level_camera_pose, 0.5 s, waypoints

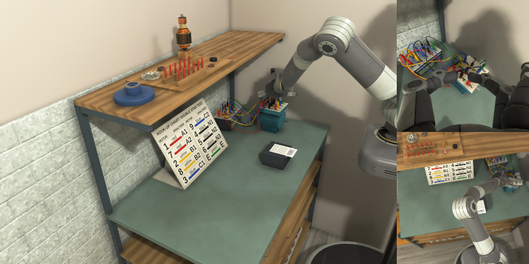R 353 653 1526, -2 54 84, 99 -11 10, 20, tips 0 -23 158, 30 124 157, 0 20 160, -30 122 159. Base. Camera 910, -3 49 87, 100 6 0
R588663632498554584599489510020t500500500i500500500m500500500r500500500 B500500500

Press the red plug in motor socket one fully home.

R595666625486545588598493518020t500499500r500503497
